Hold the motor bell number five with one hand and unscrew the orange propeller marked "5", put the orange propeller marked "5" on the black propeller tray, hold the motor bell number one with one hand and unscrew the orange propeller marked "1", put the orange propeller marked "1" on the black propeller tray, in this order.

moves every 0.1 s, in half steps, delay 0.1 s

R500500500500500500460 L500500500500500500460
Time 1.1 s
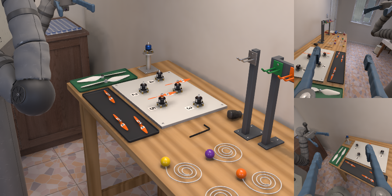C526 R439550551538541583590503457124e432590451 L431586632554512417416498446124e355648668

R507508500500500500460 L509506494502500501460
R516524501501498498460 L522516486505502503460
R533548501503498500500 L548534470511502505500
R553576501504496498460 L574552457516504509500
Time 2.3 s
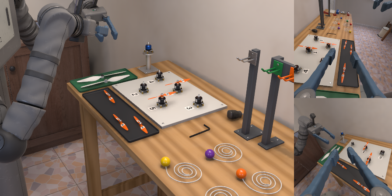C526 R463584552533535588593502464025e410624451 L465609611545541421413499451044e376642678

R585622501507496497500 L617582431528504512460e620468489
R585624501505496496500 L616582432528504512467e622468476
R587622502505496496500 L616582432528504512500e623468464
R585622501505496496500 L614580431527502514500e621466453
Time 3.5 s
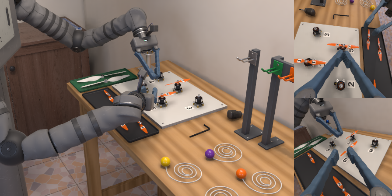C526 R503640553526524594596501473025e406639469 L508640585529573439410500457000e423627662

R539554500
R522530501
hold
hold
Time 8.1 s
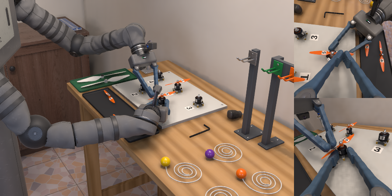C526 R513659572525523594597500475024e417639489 L507652569529574439410500456000e423631656

L562500453
Re496506512 L586502475
L592500518
L579502555
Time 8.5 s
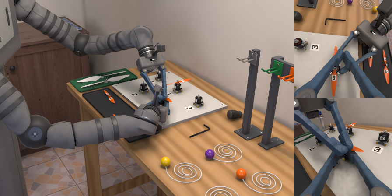C526 R513659572525523594597500475024e417639489 L516652563529574439410500457000e429627649

L541500588
L498500601e472504561
L450500582
L417500552
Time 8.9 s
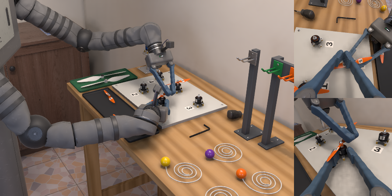C526 R513659572525523594597500475024e417639489 L520652576529574439410500456000e430624654

L404502501
L412502458500500500500
L446502420
L487500403e520512441
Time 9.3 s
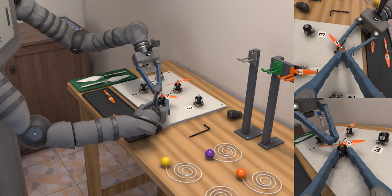C526 R513659572525522594597500475024e417639489 L508652575530573439410500456000e423629660

L538498412e544494423
L574500437e555476421
L594500485e555464443
L593502528
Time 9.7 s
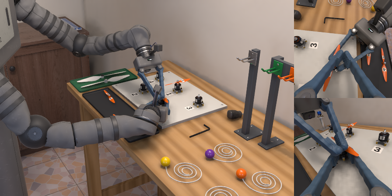C526 R513659572525523594597500475024e417639489 L515652563529574439410500457000e430627648

L565502570
L527500594
L477500596
L436500574
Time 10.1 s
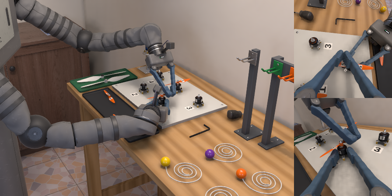C526 R513659572525523594597500475024e416639489 L522652572529574439410500456000e432624649

L411500530e438536561
L404500484e445538533
L426500438e472532490
L458500410e503520458
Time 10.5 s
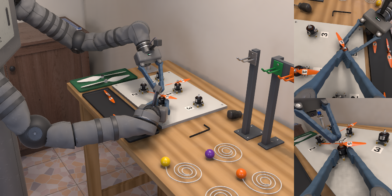C526 R513659572525522594597500475024e417639489 L510652577530573439410501456000e424628660

L511500405
L553500417
L586500458
L598500500
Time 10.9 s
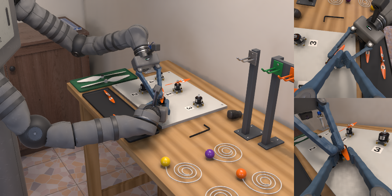C526 R513659572525522594597500475024e417639489 L511652564530573439410500456000e426629652

L582502550
L552502583e510480524
L503502597e478502556
L460500589e454518573
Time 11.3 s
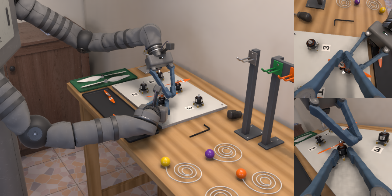C526 R513659572525522594597500475024e416639489 L523652570529574439410500457000e433624648

L425500555e441530571
L406500515e440534554
L418500474e458530522
L440500453
